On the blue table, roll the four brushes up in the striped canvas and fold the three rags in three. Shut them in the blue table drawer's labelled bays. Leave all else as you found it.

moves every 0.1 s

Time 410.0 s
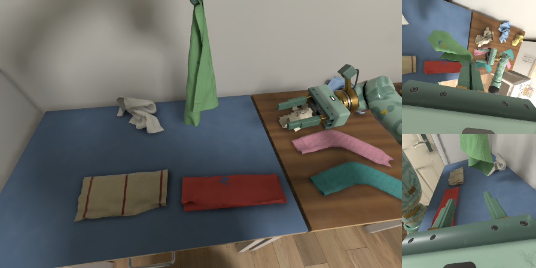C552 R558592335404527492491500600060e618578268 L502527338547585523587451502002e415508297 E500552

L500499499492491494500
L500499498491491495500
L500500498491491495500
L500499499491491494500
L500500499491491494500
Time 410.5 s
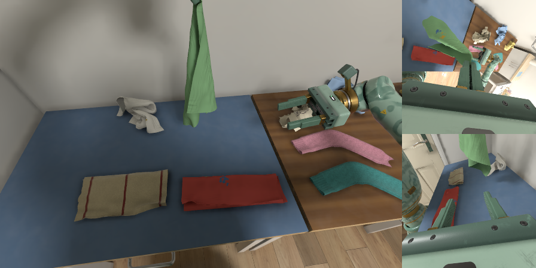C552 R558592335404527492491500600060e618578268 L502527338552584519580445523002e413508296 E500552

L500500499492491495500
L500499499492490495500
L500498498491490494500
L500499498491491494500
L500500499491491494500
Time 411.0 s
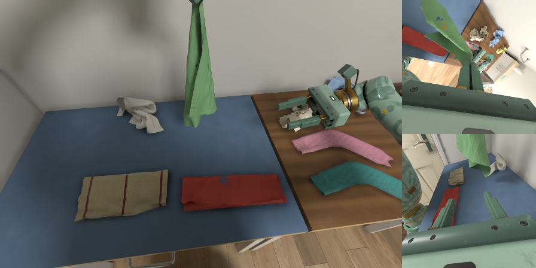C552 R558592335404527492491500600060e618578268 L502527338558580514567443548002e411509295 E500552

L500499500491491494500
L500499499492491494500
L500499499492491495500
L500499499491491495500
L500499500491491494500
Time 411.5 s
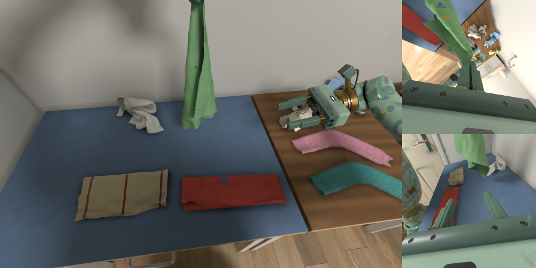C552 R558592335404527492491500600060e618578268 L502527338564576512551447567002e409510295 E500552

L500499500493493495500
L500499499495495497500
L500499499498497499500
hold
hold
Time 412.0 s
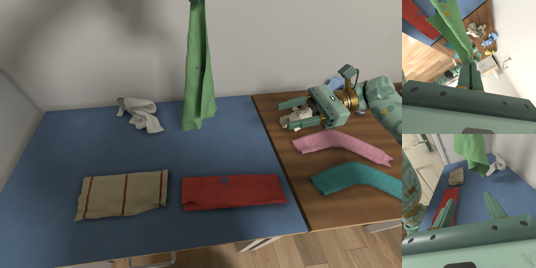C552 R558592335404527492491500600060e618578268 L502526338566575512545449573002e408510294 E500552

hold
hold
hold
hold
hold
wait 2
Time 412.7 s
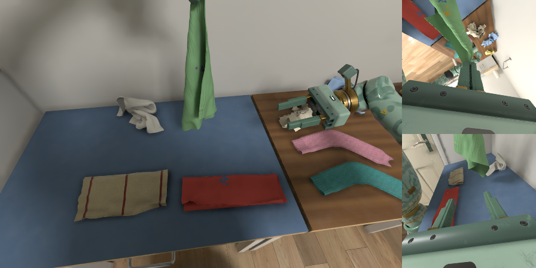C552 R558592335404527492491500600060e618578268 L502526338566575512545449573002e408510294 E500552

hold
hold
hold
R496498498500502500484e499504496 L500500500499498499500
R492496496499504499500e500508491 L500500501499497499500e499503501
